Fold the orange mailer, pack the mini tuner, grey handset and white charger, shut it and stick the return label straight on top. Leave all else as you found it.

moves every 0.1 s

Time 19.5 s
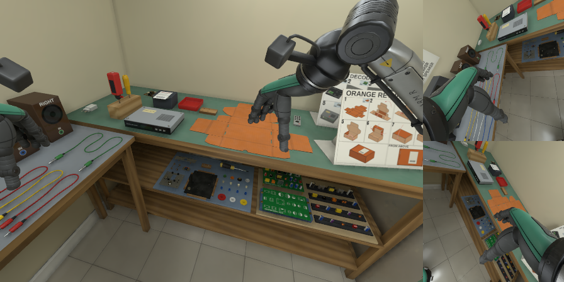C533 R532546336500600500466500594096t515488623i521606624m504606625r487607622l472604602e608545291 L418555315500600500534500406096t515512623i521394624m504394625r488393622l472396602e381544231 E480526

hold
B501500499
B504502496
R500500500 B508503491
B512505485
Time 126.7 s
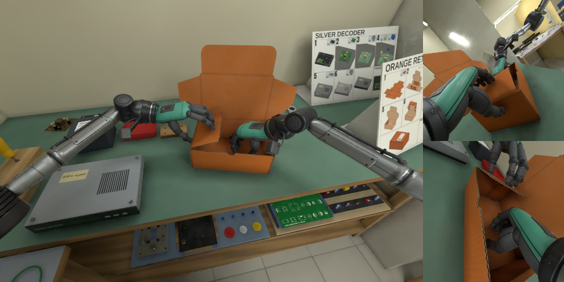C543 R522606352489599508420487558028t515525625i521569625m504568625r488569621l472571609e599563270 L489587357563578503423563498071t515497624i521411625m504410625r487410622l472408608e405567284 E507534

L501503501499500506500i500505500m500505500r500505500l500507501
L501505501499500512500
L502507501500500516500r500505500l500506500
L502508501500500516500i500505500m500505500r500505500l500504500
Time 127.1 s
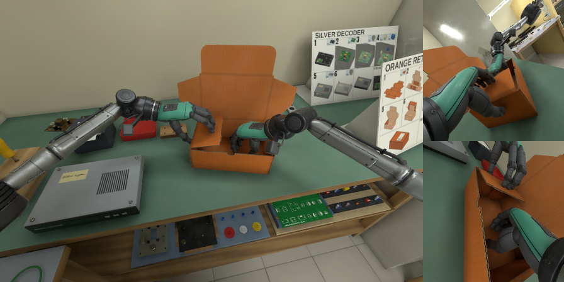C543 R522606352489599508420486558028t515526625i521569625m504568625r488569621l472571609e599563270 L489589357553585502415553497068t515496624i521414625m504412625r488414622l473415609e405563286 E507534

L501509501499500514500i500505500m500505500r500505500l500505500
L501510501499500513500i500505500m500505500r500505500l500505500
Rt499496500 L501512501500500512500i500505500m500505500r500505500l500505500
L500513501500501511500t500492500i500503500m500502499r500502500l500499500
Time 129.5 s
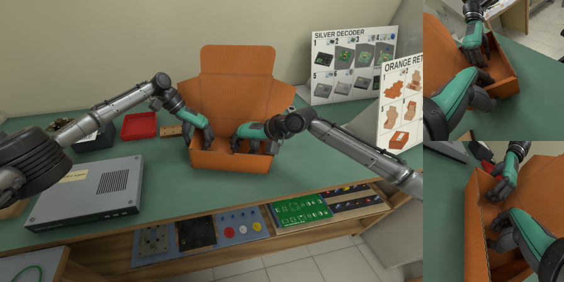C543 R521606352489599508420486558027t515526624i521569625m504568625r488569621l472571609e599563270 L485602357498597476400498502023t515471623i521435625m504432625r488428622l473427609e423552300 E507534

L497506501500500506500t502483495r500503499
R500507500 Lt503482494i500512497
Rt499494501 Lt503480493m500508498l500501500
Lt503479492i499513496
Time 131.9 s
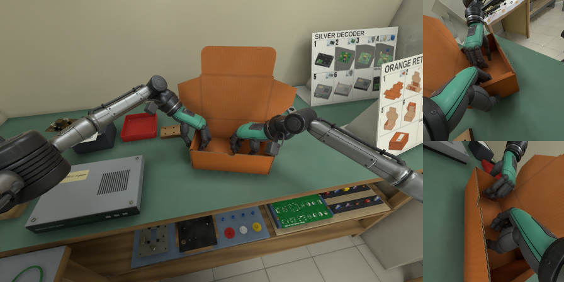C543 R522606352489599508420486558028t515525625i521569625m504568625r488569621l472571609e599563270 L485603357503597476400503502008t516465622i522444623m504441623r488440620l472436609e422554299 E507534

Rt501497501 L503505500500500510500i498513495m500503499l500502500
L503505500500500510500
L504505500500500510500t504470485i499514495m500505499l500502500
Rt501497500 L503505501500500509500l500502500
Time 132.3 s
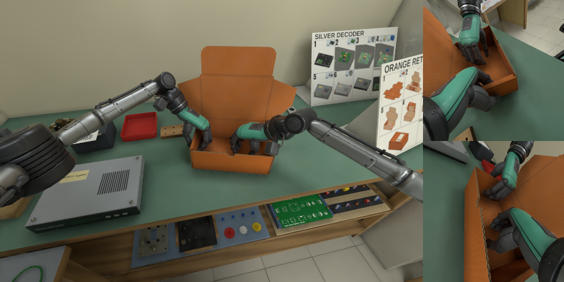C543 R522606352489599508420486558028t515525625i521569625m504568625r488569621l472571609e599563270 L485603357491597476400491502005t516464622i520445623m504443622r488441620l473438609e425552301 E507534

L502505501500500506500t504469485
L502504501500500503500i501514495m500505499r501502499l500502500
hold
hold
Ll500502499
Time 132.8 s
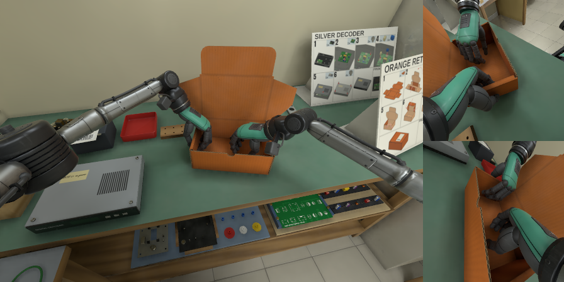C543 R522606352489599508420486558028t515525624i521569625m504568625r488569621l472571609e599564270 L484603357486596476401486502004t516464622i521446624m504443623r488441620l473440609e426551302 E507534

L501504500500500498500t503473488i499512495m500504499
Rt502497501 L500505500498500490500t502478491i499509496m500502499r500501500l500501500
L498506501497500482500t502482494i500507498m500501500r499500500
L497508501497500479500t502485495i500505498e491514493
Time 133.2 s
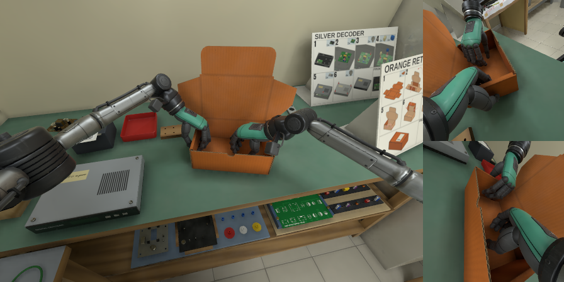C543 R522606352489599508420486558028t515525624i521569625m504568625r488569621l472571609e599564270 L484603357501597474400502503005t516464622i520445624m504443624r488441620l472441609e425553301 E507534

L498510501497500481500t501487496i500505498m500500501e493513494
L500513500498500488500t500490497e498511496
L501516500t500491498i500505499r500499501
L501518500t500489496i500505498m500501499
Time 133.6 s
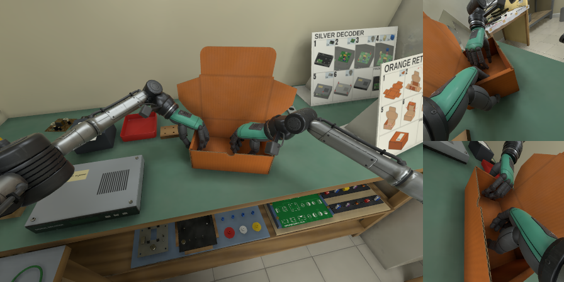C543 R522606352489599509420486558027t515526624i521569625m504568625r488569621l472571609e599564270 L484605358514596474401515504006t517466623i520446624m504443624r487440621l472441609e423556299 E507534

L500520500498498499500t500489496
L500521500t500489497i500504499
L500523500496498499500r500501500
L499523499t499489497
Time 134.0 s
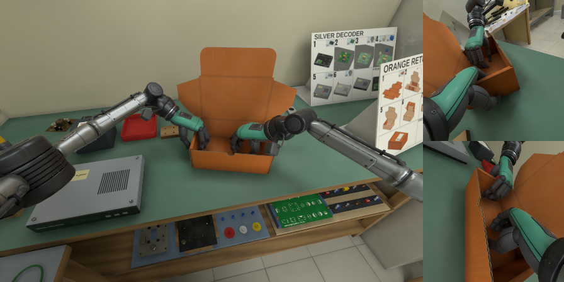C542 R522606353489599509420486558027t514526624i521569625m504568625r488569621l472571609e599564271 L485606359514596476401516505006t518467623i521446624m504444623r487440621l472441609e423556300 E507534

hold
Rt503495501
hold
Rt504495501 Lt498489497
hold
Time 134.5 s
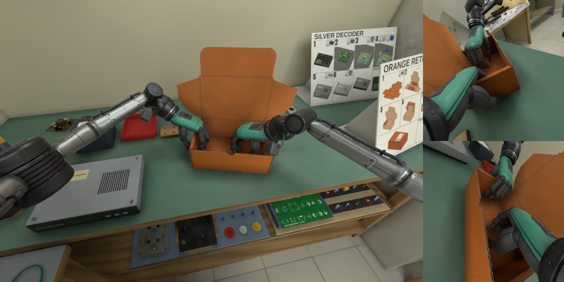C542 R522606353489599509420486558027t514526624i521569625m504568625r488569621l472571609e599564271 L485606359515596478401516505006t518467623i521447624m504444623r487441621l471442609e423557300 E507534

Li500503499
Rt504494501
Rt504493501m500501500r500501500 L499520498m500499500
Rt505487501i500506500m500507500r500506500l500506500 L499514498t499495498i500501499l501500500
Rt505479500i500512500m500512500r500512500l500511500 L498504498t500500499i499500500m500501500l500499500
Rt505477500i500510500 L499500498t500501500i500499500m500499500r500499500
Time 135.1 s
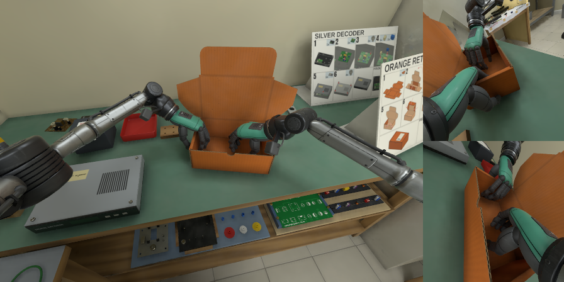C543 R521606352489599509420486558041t516521624i521577625m504577625r488577621l472579609e599563270 L485605358514596476401515504009t517468623i520446624m504444623r487441621l471441609e422556298 E507534

Rt504478500 L499501499t501501500i500498500m500498500r500498500l500498500
R502500498t502480500 Lt501502500i500498500m500497500r500497500l500497500
R502489498t501482500 Lt501503500i500496500m500496500r500496500l500497500
R503475499t500487500 L499495500499499500500t499510501i500486501m500489501r500490500l502491500
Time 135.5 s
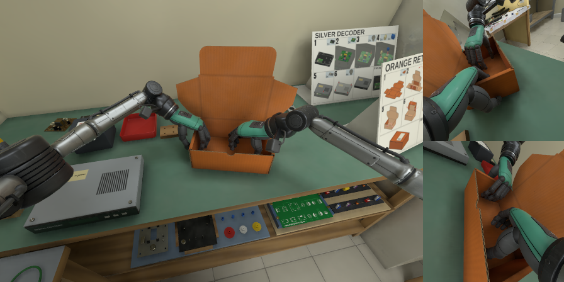C543 R522603352489599508420487558064t519501624i521580625m504580625r488581621l472582609e599563270 L485605357514595474401516503015t518471623i521442624m504440623r487437621l471438609e422556298 E507534

R502463499t497504500 L499482499501498500500t498514501i500481501m500484502r500489500l503485500
R505455497t497512501 L499465499506496502500t498518501i500478501m500483502r500484501l504477499
R509448493500501500500t497513500 L501452498511493504500t498518500i500480500m500482501r500485501l500477499e470481493
R521450487499506500500 L496446498514489505500t499514500i500485500m500485500r500485500l499485499e464476489
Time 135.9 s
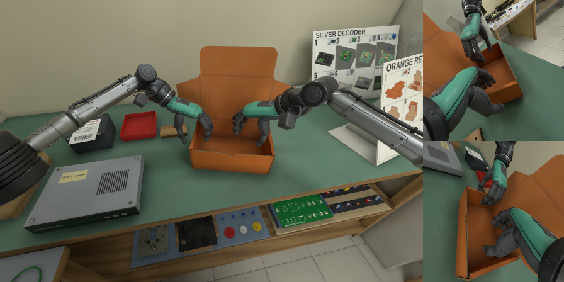C543 R525584350489599508421486559054t516511624i521580625m504580625r488581621l472582609e602557270 L485590357512598485401512498060t515492625i521416625m504418626r487418622l473410609e415552296 E507534

R534458482498513499500 L486448499512483505500t499507500m500490500r500490500l499495499
R545466479497518498500 L473451501509478504500t500502500l500499500
R550471477497520498500e532479468 L463455502506475503500m500498500
R553473476497521498500 L455460505504473501500r500499500
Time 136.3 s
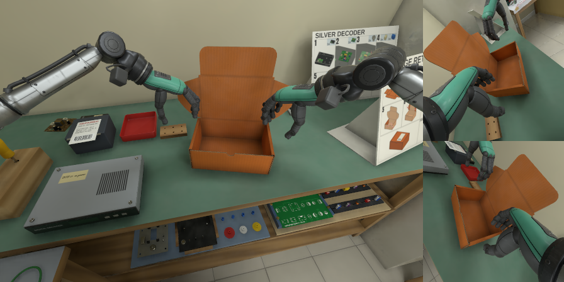C543 R540572343493599508435490575052t515513624i521580625m504580625r488581621l472582609e614549260 L475573358509600500404508473070t515496624i521411625m504411626r487411622l472408608e399543289 E507534

R554475475497522498500 L451465508503473501500
R554477474497522498500 L448469513502473500500e475483476
R555481472497521499500 L446473516501473500500e480484479
R556483470497521499500 L445476518500472499500
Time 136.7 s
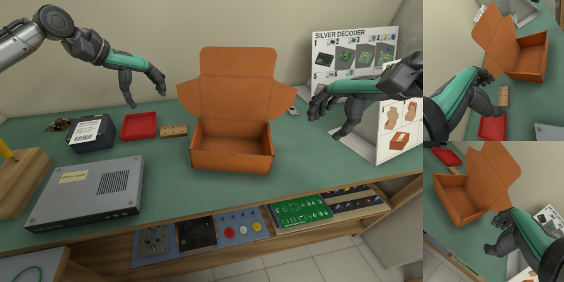C543 R562562332497600506460493591052t515513624i521580625m504580625r488581621l472582609e624540244 L454559363507600506421510439071t515496624i521411625m504410625r487410622l472408608e388537279 E507534

R556485469497521500500 L445478519500472499500
R556485469497521500500 L458483515501479500500
R556485469496521500500 L479491507
R556485469496522499500 L496498502500498501500
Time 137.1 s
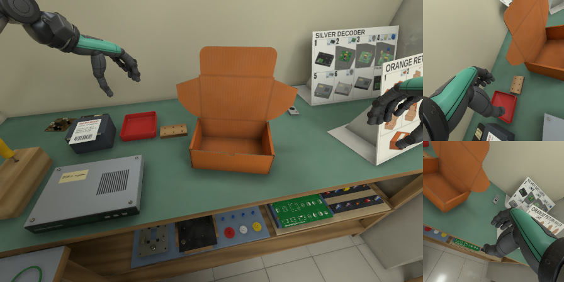C543 R588555318499600502492498600052t515513624i521580625m504580625r488581621l472582609e628531222 L437552368506599509442511419071t515496624i521411625m504410625r487410622l472408608e385534275 E507534

R555485470497521499500
R541488477498516500500 L501501500
R520494488
R504499497
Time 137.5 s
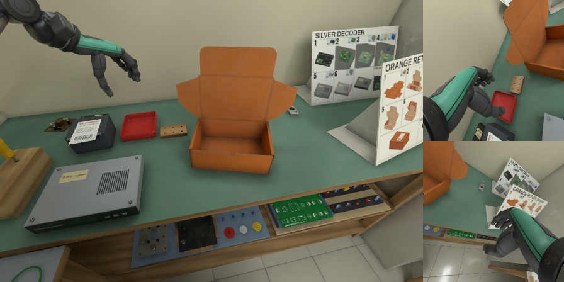C543 R601551311499600500511500599052t515513624i521580625m504580625r488581621l472582609e627524209 L437552368506599509442510419071t515496624i521411625m504410625r487410622l472408608e385534275 E507534

R500501501499500499500
hold
hold
hold
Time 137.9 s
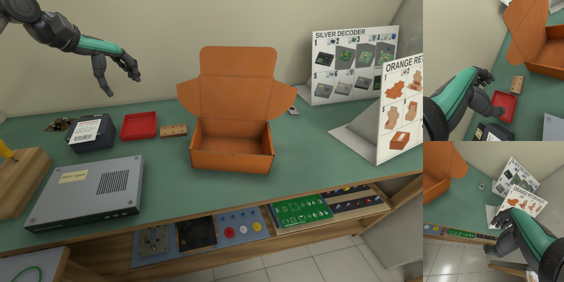C543 R602552311500600500511500599052t515513624i521580625m504580625r488581621l472582609e627524209 L437552368506599508442510419071t515496624i521411625m504410625r487410622l472408608e385534275 E507534

hold
R499499499 L500500499
hold
hold
L500500499
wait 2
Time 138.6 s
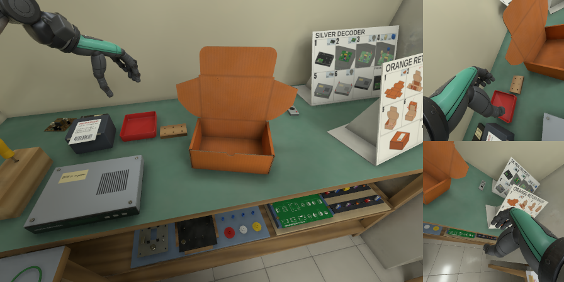C543 R601551311500600500511500599052t515513624i521580625m504580625r488581621l472582609e627524209 L438552368506599508442510420071t515496624i521411625m504410625r487410622l472408608e385534275 E507534

B501499502
B506496512
B514491529
B523486547
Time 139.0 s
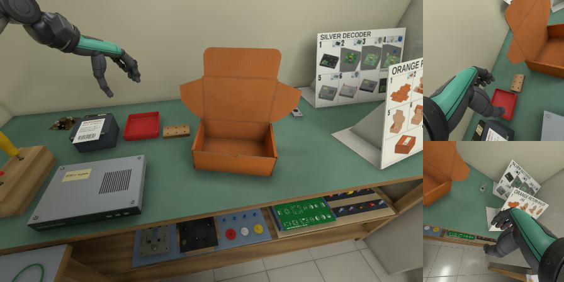C543 R602551311500600500511500599052t515513624i521580625m504580625r488581621l472582609e628524212 L438552368506599509442511420071t515496624i521411625m504410625r487410622l472408608e385534275 E507534

B529482559
B532480564
B531481562
B526484553
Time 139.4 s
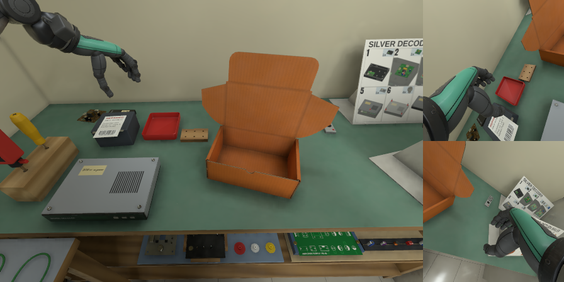C543 R601552311500600499511501599052t515513624i521580625m504580625r488581621l472582609e627524208 L437553368506599508442510419071t515496624i521411625m504410625r487410622l472408608e384534274 E507534

B518489536
B508495517
hold
hold
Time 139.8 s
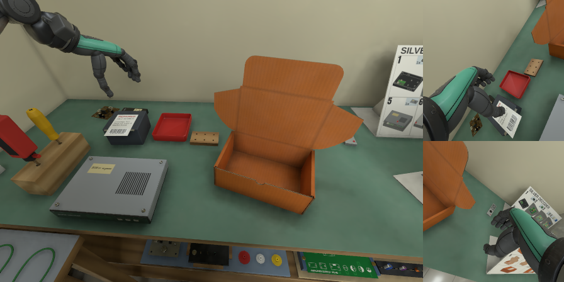C543 R601552310500600499511501599052t515513624i521580625m504580625r488581621l472582609e627524208 L437553368506600508442510419071t515496624i521411625m504410625r487410622l472408608e384534274 E507534

hold
hold
hold
hold
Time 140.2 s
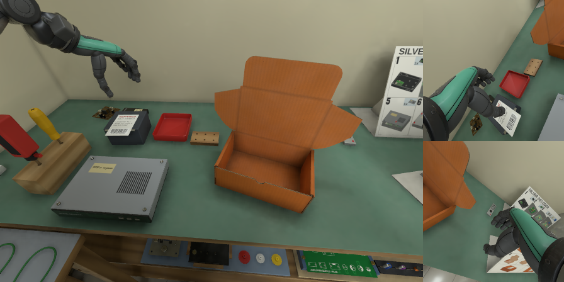C543 R601552311500600499511501599052t515513624i521580625m504580625r488581621l472582609e627524209 L437553368506599508442510419071t515496624i521411625m504410625r487410622l472408608e385534274 E507534

hold
hold
R500502500 L500502500e501505502
R500510501e499503500 L500510501e502519504
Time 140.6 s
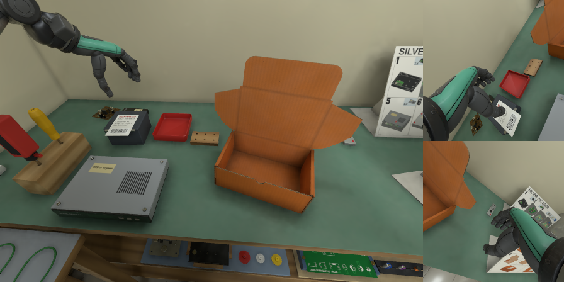C543 R601551311500600500511500599052t515513624i521580625m504580625r488581621l472582609e627524209 L437552368506599509442510419071t515496624i521411625m504410625r487410622l472408608e385534275 E507534

R500519502499500500500e498507499 L500521501499500500500e502532506
R500526502e497510498 L500528502e502541507
R500530501e496512496 L499532502e502543507
R500525500e496511495 L499526501e501538506
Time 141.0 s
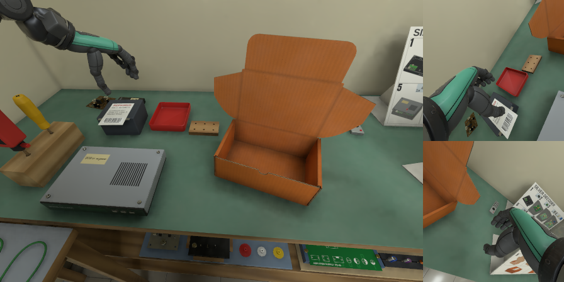C545 R601552307500600498511502599052t515513624i521580625m504580625r488581621l472582609e626518204 L437554365506600508442509419071t515496624i521411625m504410625r487410622l472408608e385540273 E507534

R500522499e495511496 L500522499e500533505
R500520499e495512497 L500519499e500532506
R500521499e494513497 L500520499e501534507
R500518500e493513496 L499518499e502535508
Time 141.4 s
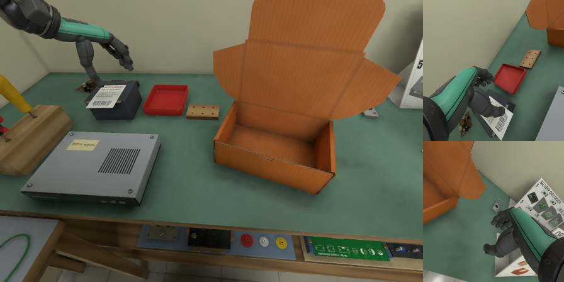C548 R600550302500600499511501599052t515513624i521580625m504580625r488581621l472582609e623512197 L436551359506600508442510419071t515496624i521411625m504410625r487410622l472408608e385542270 E507534

R500512499e493515496 L499512498e503535510
R500503498501500500500 L499503498501500500500e504524509
R500498498 Le503510505
L500495499
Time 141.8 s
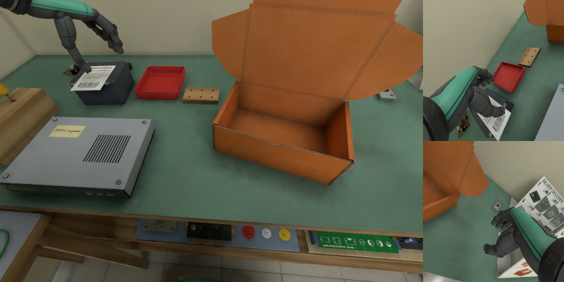C551 R600544298500600499510501599052t515513624i521580625m504580625r488581621l472582609e621506191 L436545354506599509442510419071t515496624i521411625m504410625r487410622l472408608e385543268 E507534

hold
hold
hold
L488503525500492500500
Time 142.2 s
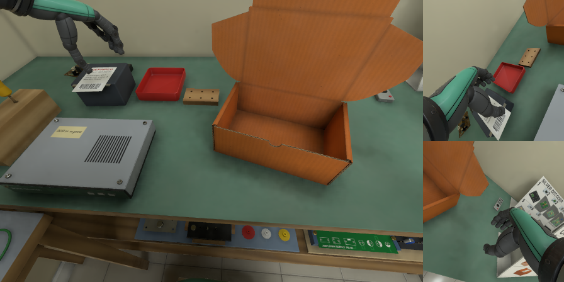C550 R600544298500600499510501599052t515513624i521580625m504580625r488581621l472582609e621507192 L436545355506599509442510419071t515496624i521411625m504410625r487410622l472408608e385543269 E507534

L475503549500484499500
L469504563500481499500
L469505564501481499500
L469507563501480500500
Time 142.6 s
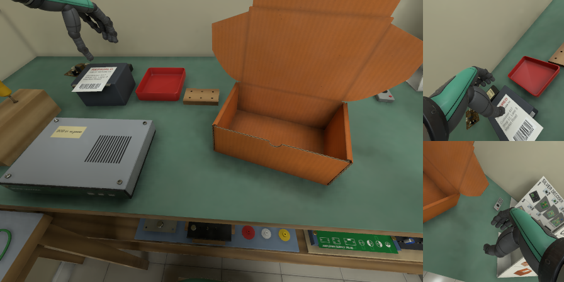C550 R600544298500600499510501599052t515513624i521580625m504580625r488581621l472582609e621507192 L424547377505599510462511408071t515496624i521410625m504410625r487410622l473408608e394543280 E507534

L470509561501481500500
L474513554501484501500
L478516548501486501500
L482516540501489501500
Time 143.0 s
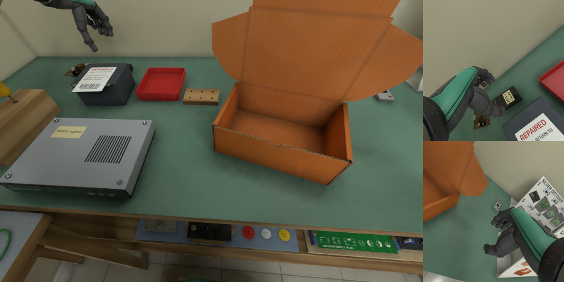C550 R600544298500600499510501599052t515513624i521580625m504580625r488581621l472582609e621507192 L413552399503599510484511402071t515496624i521410625m504410625r487410622l473408608e408536292 E507534

L489509524501493501500
hold
hold
L499500500
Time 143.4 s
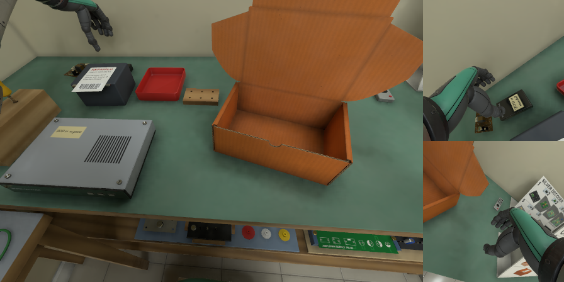C550 R600545298500600499510501599052t515513624i521580625m504580625r488581621l472582609e621507192 L410554404502599511490511401071t515496624i521410625m504410625r487410622l473408608e415531295 E507534

hold
L500513497498499501500
L500531493494498501500
L499543491493498501500
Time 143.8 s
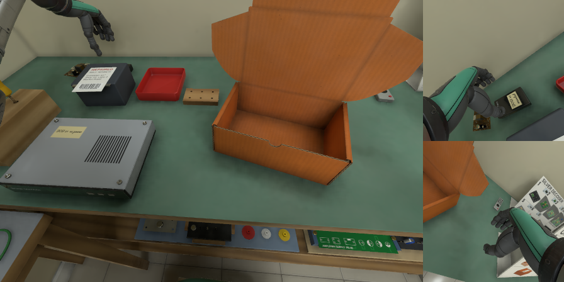C550 R600545298500600499510501599052t515513624i521580625m504580625r488581621l472582609e621507192 L410557404501600509490509401071t515496624i521410625m504410625r487410622l473408608e414534295 E507534

L498541493494499500500
L499535495496499500500
L500530498
L500521499
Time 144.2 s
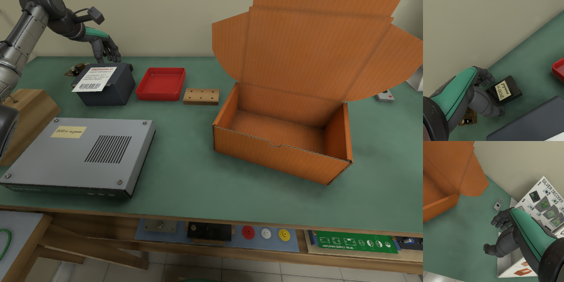C550 R600544298500600499510501599052t515513624i521580625m504580625r488581621l472582609e621507192 L410575401500600502492502400071t515496624i521410625m504410625r487410622l473408608e413540294 E507534

L500510500
hold
hold
Ll500502501
L500500500t500495500i500505500m500505500r500504500l500507501
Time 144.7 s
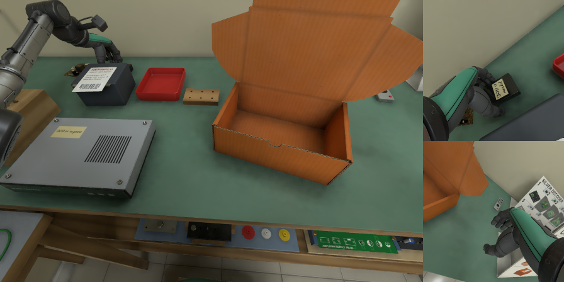C550 R600544298500600499510501599052t515513624i521580625m504580625r488581621l472582609e621507192 L410577401500600502492502400071t515496624i521410625m504410625r487410622l473408608e413541294 E507534

L500501500
Li500505500m500505500r500504500l500505500
Lt500496500i500505500m500505500r500505500l500504500
Lt500495500i500505500m500505500r500505500l500505500
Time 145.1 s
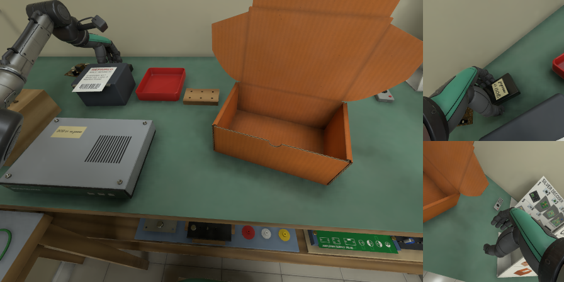C550 R600545298500600499510501599052t515513624i521580625m504580625r488581621l472582609e621507193 L410577401500600502492502400061t515492624i521417625m504416626r487415622l473416609e414541294 E507534

Li500505500m500505500r500505500l500505500
Lt500495500i500505500m500505500r500505500l500505500
Lt500495500i500505500m500505500r500505500l500505500
Lt499500500i501500500m500505500r500505500l500505500
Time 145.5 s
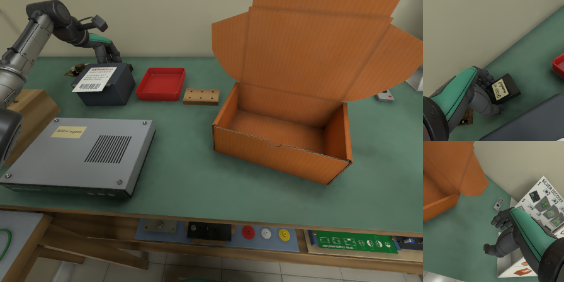C550 R600545298500600499510501599052t515513624i521580625m504580625r488581621l472582609e621507192 L410577401500600501492502400054t515490624i521422626m504421626r487421622l472422609e414541294 E507534

Lt500492500i500503500m500501500r500505500l500502500
Lt501483498i500507499m500503499r500502499
L499491499t501474496i500511498m500504498r500503499
L499474500t501476496
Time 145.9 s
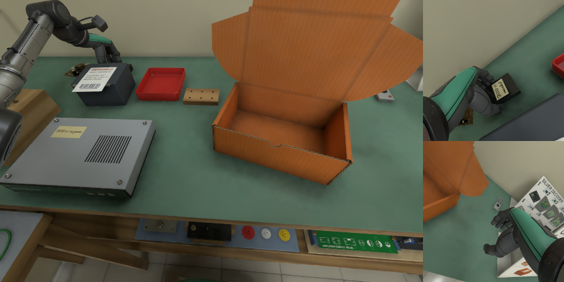C550 R600545298500600499510501599052t515513624i521580625m504580625r488581621l472582609e621507193 L410577401500600501492501400052t516489624i521423625m504422625r487423622l472424609e413541294 E507534

L501455499501501500500t500476496i500513498m500507498
L504444496501502500500
L510445488501506500500l501501500e492481498
L520453478501513500500t499476496
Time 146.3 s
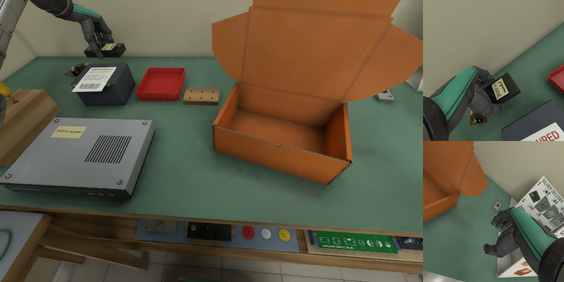C550 R600545298500600499510501599052t515513624i521580625m504580625r488581621l472582609e621507192 L412557399500600503489503401051t516488624i521422625m504422625r487423622l472424609e412534294 E507534

L530466467502519500500
L537476459502523499500
L541482454502526499500
L544488452501527499500
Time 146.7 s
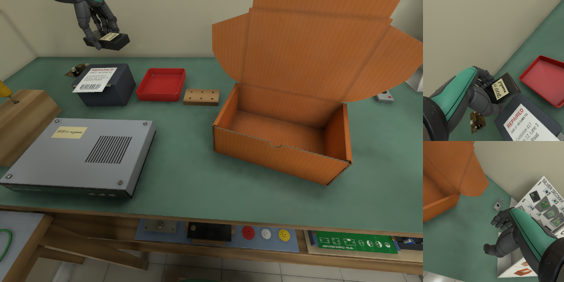C550 R600545298500600499510501599052t515513624i521580625m504580625r488581621l472582609e621507192 L426546385502600506460506408051t516488624i521423625m504422625r487423622l473424609e403539288 E507534

L544492451500527499500
L544495451500526499500t498476496m501507499e489511489
L544496452500527499500e492509492
L546498454499527499500e498508497
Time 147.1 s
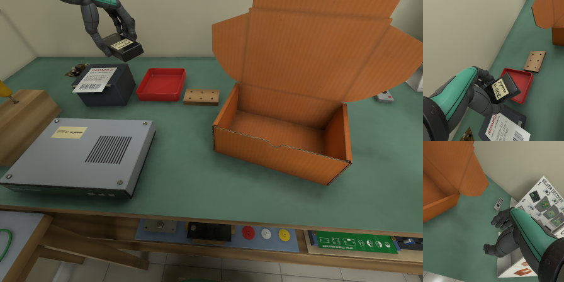C550 R600545298500600499510501599052t515513624i521580625m504580625r488581621l472582609e621507193 L444544366504600506430507429051t516488624i521423625m504423625r487423622l473423609e398544283 E507534

L548499456499528500500
L549500457499528500500
L550500458499529500500
L550501459499529500500
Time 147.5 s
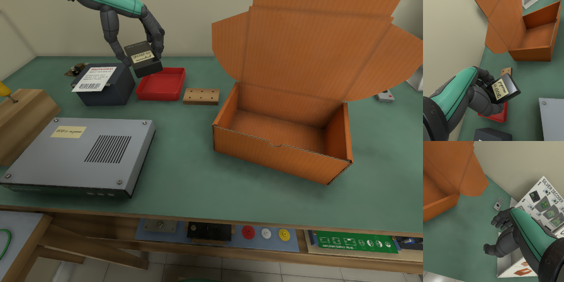C550 R600544298500600499510501599052t515513624i521580625m504580625r488581621l472582609e621507192 L461543350505600504411506456051t516488624i521423625m504423625r487423622l473423609e401547285 E507534

L552502462499528501500
L555502467499527501500
L559502471499526501500
L560501474499526501500
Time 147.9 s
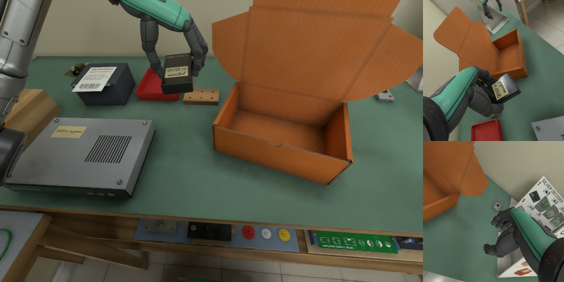C550 R600544298500600499510501599052t515513624i521580625m504580625r488581621l472582609e621507192 L482544336504600501400504493051t516488624i521423625m504423625r487423622l473423609e413548292 E507534

L561503477500525501500
L561504479500523500500
L562508482500520500500
L561512488500515500500
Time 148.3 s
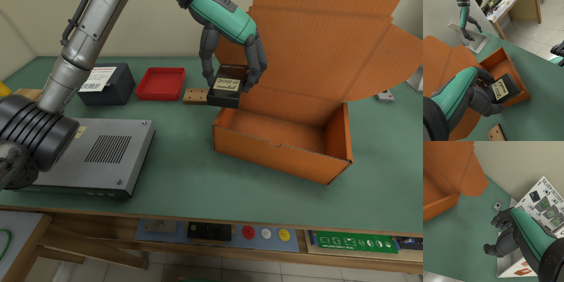C550 R600544298500600499510501599052t515513624i521580625m504580625r488581621l472582609e621507192 L510546326502600499404502529051t516488624i521423625m504423625r487423622l473423609e432547298 E507534

L548512493500510500500
L525507497
hold
hold
